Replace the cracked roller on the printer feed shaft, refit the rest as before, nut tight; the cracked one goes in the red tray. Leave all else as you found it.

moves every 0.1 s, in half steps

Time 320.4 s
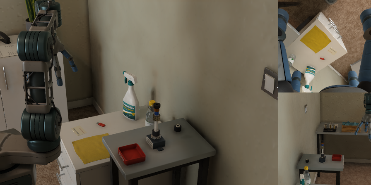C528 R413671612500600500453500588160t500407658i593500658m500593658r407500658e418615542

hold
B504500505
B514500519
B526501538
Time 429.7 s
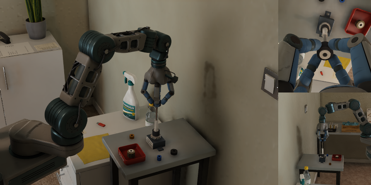C528 R518701610500600500401500511026t500478657i523500657m500524657r478500657e464624565

R500512500i484502493m500486494r515502493
R500510500i484502493r515502493
R500510500i484502493r515502493
R500510500i484502493r515502493
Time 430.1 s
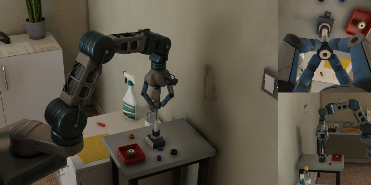C528 R518704610500600500401500511026t500478657i523500657m500524657r478500657e464624565

R500510500i484502493r515502493
R500514500i484502492r515502493
R500512500i484502492r515502493
R500510500i484502492r515502493
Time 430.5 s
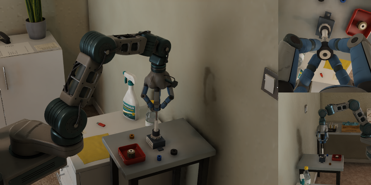C528 R518706610500600500401500511026t500478657i523500657m500524657r478500657e464625565

R500510500i484502493r515502493
R500510500i484502493r515502493
R500510500i484502493r515502493
R500512500t500508496i484502492r515502493
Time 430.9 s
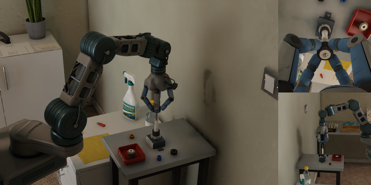C528 R518708610500600500401500511026t500478657i523500657m500524657r478500657e465625565

R500512500i484502492r515502493
R500510500i484502492r515502493
R500510500i484502493r515502493
R500510500i484502493r515502493
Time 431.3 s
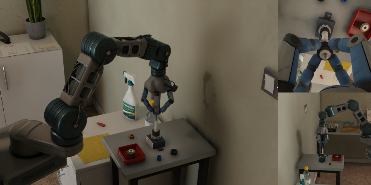C528 R518711610500600500401500511026t500478656i523500657m500524657r478500657e465625566

R500510500t500508497i484502493r515502493
R500510500i484502493r515502493
R500510500i484502492r515502493
R500510500i484502492r515502493
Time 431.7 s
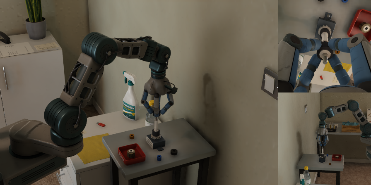C528 R518713610500600500401500511027t500478657i523500657m500524657r478500657e466626566

R500512500i484502492r515502493
R500512500i484502492r515502493
R500510500i484502492m500486493r515502493
R500510500i484502492r515502493
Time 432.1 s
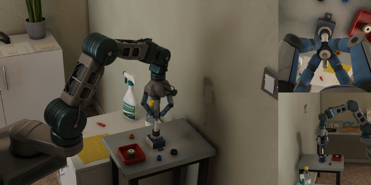C528 R518716610500600500401500511027t500478657i523500657m500524657r478500657e466626566

R500510500i484502493r515502493
R500510500i484502493r515502493
R498510499i484502493r515502493
R498510499i484502493r515502493
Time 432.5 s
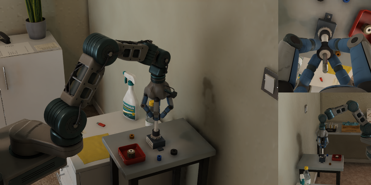C528 R518718610500600500401500511026t500478657i523500657m500523657r478500657e467627567

R500506500i484502492r515502493
Ri484502492r515502493
Ri484502492r515502493
Ri484502493r515502493
Rt500506498i488502495m500490496r511502495
Rt500502499i496501498m500496498r504501498
Rt500499500i501500500m500501500r499500500
Rt500497500i503500500m500503500r497500500
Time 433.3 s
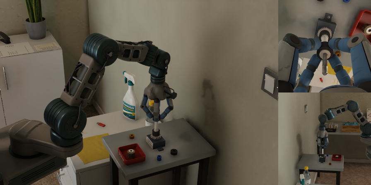C528 R518719610500600500401500511029t500477657i524500657m500525657r476500657e467627567

Rt500495500i505500500m500505500r495500500
Rt500493500i506500500m500506500r493500500
Rm500504500r495500500
hold
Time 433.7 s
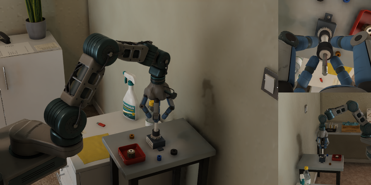C528 R518719610500600500401500511041t500470657i529500657m500530657r471500657e467627567

R500498500
R500484500
R500466500500502500500
R500446500500504500500e491494488
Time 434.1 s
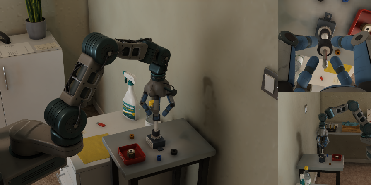C528 R518714610500600500401500512042t500469657i531500657m500530657r470500657e466626566

R500432500
R501430498500502500500
R500438496500502500500
R502454478500504500500
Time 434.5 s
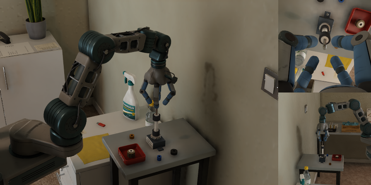C528 R518701610500600500401500513042t500469657i531500657m500530657r470500657e464624564

R505470456
R508486432499502502500
R508498419499502502500
R506518420500504500500
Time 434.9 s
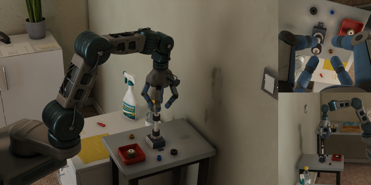C528 R520697597500600500401500516042t500469657i531500657m500530657r470500657e461621556

R505538429
R505564445500502500500
R504582458500502500500
R503596472500504500500
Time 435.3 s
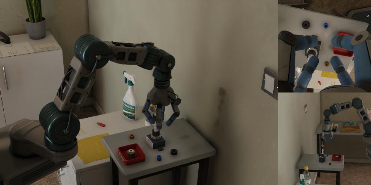C528 R521712583500600500402500518042t500469657i531500657m500530657r470500657e461622550

R500600484500504500500
R501602494
R501598498500502500500e532536512
R500586500
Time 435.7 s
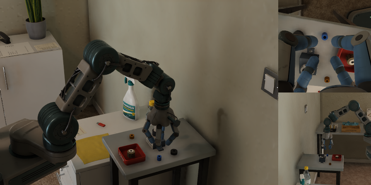C528 R521732582499600500402499520042t500469657i531500657m500530657r470500657e468628552

R498572499501502498500
R499556502
R499540502
R500520500
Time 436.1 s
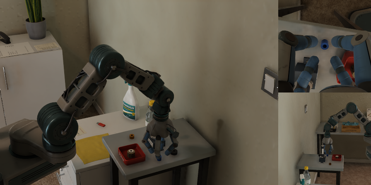C528 R521745582500600500402500520042t500469657i531500657m500530657r470500657e472633555

hold
hold
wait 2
R498512499t500504500i496500500m500496500r504500500
R498526499
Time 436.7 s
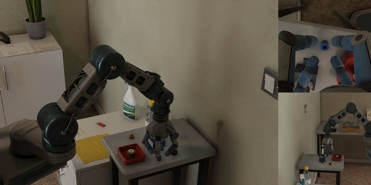C528 R521746582500600500402500520041t500470657i530500657m500530657r470500657e473634555

R498530499t500504500i496500500m500496500r504500500
R497524501t500501500i499500500m500499500r501500500
R500514500t500504499i494500498m500494498r506500498
Rt500501499i498500499m500498499r502500499
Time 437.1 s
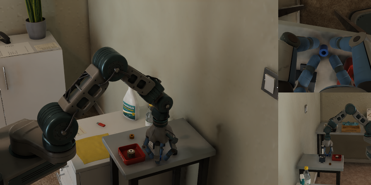C528 R520751582500600500402500520034t500473657i527500657m500527657r473500657e475636556

Rt500504498i492500497m500492497r508500497
Rt500498501i502500501m500502501r498500501
Rt500501500i497500499m500498499r502500499
Rt500507502i494500502m500494502r506500502
Rt500510501i491500502m500491502r509500502
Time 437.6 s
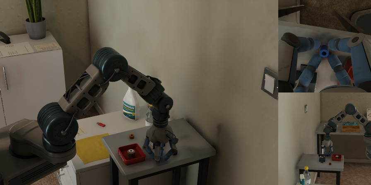C528 R521751582500600500402500520026t500477657i521500656m500522656r478500656e475636556

Rt500510501
Rt500504498i495500498m500495498r505500498
Rt500506496i490500494m500491494r509500494
Rt500508494i485500491m500486491r514500491
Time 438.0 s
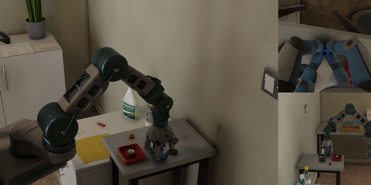C528 R521751582500600500402500520013t500484657i516500657m500516657r484500657e475636556

Ri487500492
Rm500488493
Rm500488494
Rt500507497r512500494
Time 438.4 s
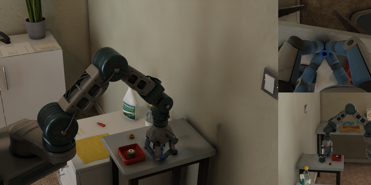C528 R521751582500600500402500520012t500484656i515500656m500515656r485500656e475636556

R500498500i488500494
R500496500
R500482500
R499464502
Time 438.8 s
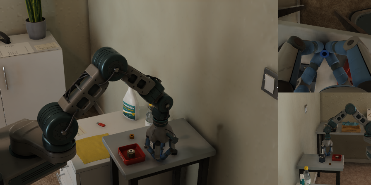C528 R521750582500600500402500520012t500484656i515500656m500515656r485500656e474635556

R499436502
R500414500500498500500
R501398498
R500392500499496502500
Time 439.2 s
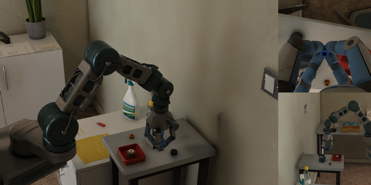C528 R521732582501600501402500520012t500484656i515500656m500515656r485500656e467628552

R498388503499496502500
R499388509499496502500
R499392518500496500500
R498400531499496502500
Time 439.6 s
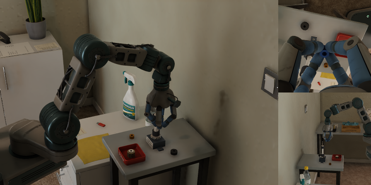C528 R520709584501600501401501517012t500484656i515500656m500515656r485500656e460621550

R497418549499496502500e496498519
R495440567e506504529
R492466581499496502500
R491488590
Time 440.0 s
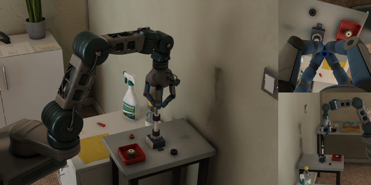C528 R519695596500600500401500514012t500484656i515500656m500515656r485500656e460621555

R494508580500496500500
R495522560500496500500
R497528533500496500500
R499530513
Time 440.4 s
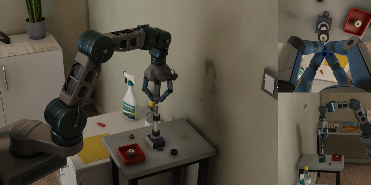C528 R518698610500600500401500512012t500484656i515500656m500515656r485500656e463623564

R499520502
hold
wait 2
R500500500
R502502501
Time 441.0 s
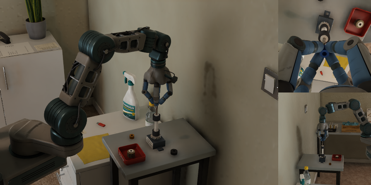C528 R518701610500600500401500511012t500484656i515500656m500515656r485500656e464624564

R503506499
R501510498
R500510500
R500510500
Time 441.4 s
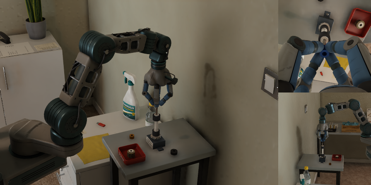C528 R518703610500600500401500511012t500484656i515500656m500515656r485500656e464624564

R500512500
R500512500
R500512500
R500512500
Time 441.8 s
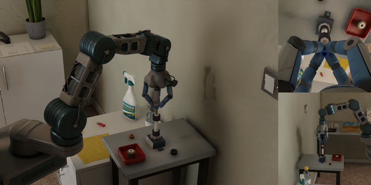C528 R518705610500600500401500511012t500484656i515500656m500515656r485500656e464624565

R500510500
R500510500
R500514500
R500518500500498500500
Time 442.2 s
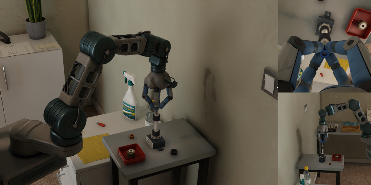C528 R518707610500600500401500511012t500484656i515500656m500515656r485500656e465625565

R500516500
R499510497r513500493
R500510500
R500512500
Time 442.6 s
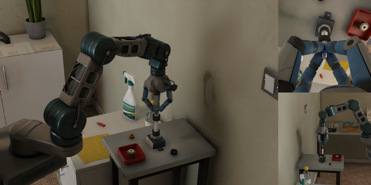C528 R518710610500600500401500510012t500484656i515500656m500515656r485500656e465625565

R500510500
R500510500
R500512500
R500512500
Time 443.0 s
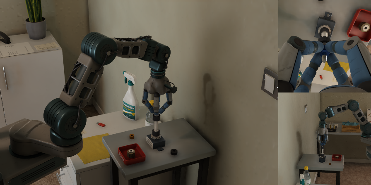C528 R518713610500600500401500510012t500484656i515500656m500515656r485500656e466626565

R500508500
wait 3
Rt500503499i494500497m500494497r507500497
Rt500501500i500500499m500499500r501500500
Rt500498500i502500500m500502500r498500500
Rt500496500i504500500m500504500r496500500
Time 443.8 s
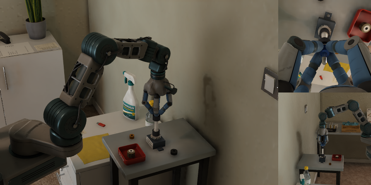C528 R518713610500600500401500510014t500483657i517500656m500516657r484500657e466626566

Rt500491500i509500500m500509500r491500500
Rt500491500m500510500r490500500
Rt500494501i507500501m500508501
Rr496500501
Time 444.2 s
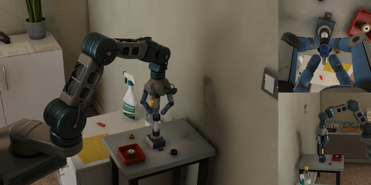C528 R518714610500600500401500510032t500474657i525500657m500525657r474500657e466626566

R500492500
R500476500
R500456500
R500438500
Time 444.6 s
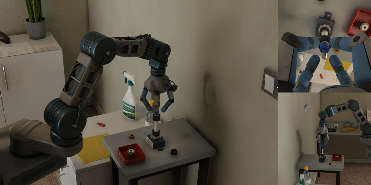C528 R518709610500600500401500510034t500474658i526500657m500527657r473500658e465625565

R494438503
R482450508
R460468516
R434482529
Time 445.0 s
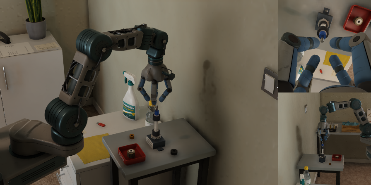C528 R514698612500600500401500510034t500474658i526500657m500527657r473500658e461622564

R420500534
R422520533
R434544529e481502500
R447570522
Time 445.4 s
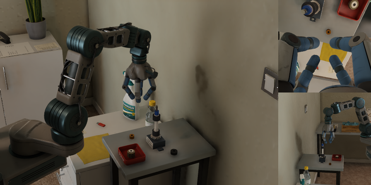C528 R498702619501600500401501510034t500474658i526500657m500527657r473500658e454620564

R461590514
R475602511
R487606506
R495606501
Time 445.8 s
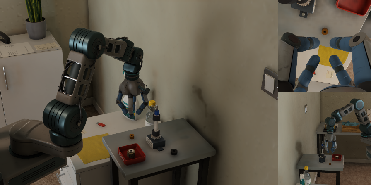C528 R492723621500600500401500510034t500474658i526500657m500527657r473500658e456623569

R500600500
R501588498
R501570498
R500552500
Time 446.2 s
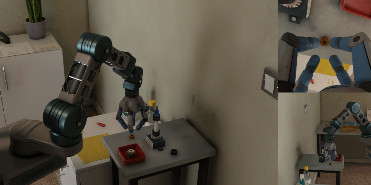C528 R492740621500600500401500510034t500474658i526500657m500527657r473500658e461629576

R500532500
R500512500
R500502500
hold
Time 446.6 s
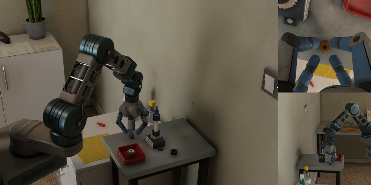C528 R492746621500600500401500510034t500474658i526500657m500527657r473500658e462631578

hold
R498510499
R497522498e502512504
R498526499e504518505
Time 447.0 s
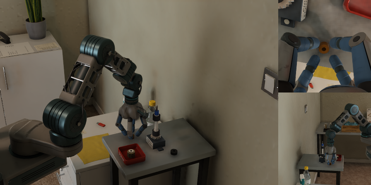C528 R491749621500600500401500510034t500474658i526500657m500527657r473500658e462632579

R500520500
R500512500
hold
hold
hold
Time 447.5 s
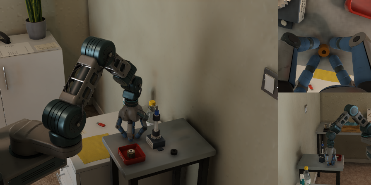C528 R491751621500600500401500510034t500474658i526500657m500527657r473500658e463634579

Rt500511500i489500500m500489500r512500500
Rt500503499i496500499m500496499r505500498
Rt500507497i490500496m500490496r511500496
Rt500510495i485500493m500484493r516500492
